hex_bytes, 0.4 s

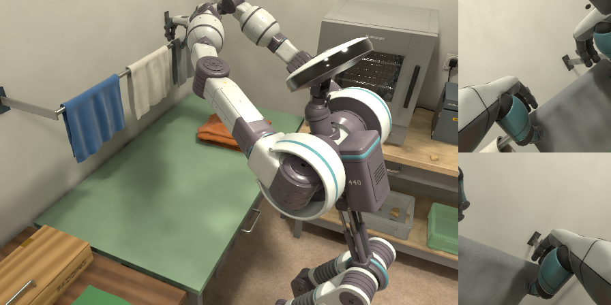R -136 606 1973, -31 91 29, -68 -42 60, 47, tips 22 24 153, 30 91 155, 6 92 155. L -233 611 1780, -35 91 24, 75 42 -51, 45, tips 21 -25 153, 30 -91 155, 6 -91 154. Base. Camera 1938, 1 57 82, 100 -1 0

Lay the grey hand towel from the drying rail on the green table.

7FA7F17FB8008008009C88008008008008008008008008007FC80B7E98008008009D7800800800800800800800800800800800800
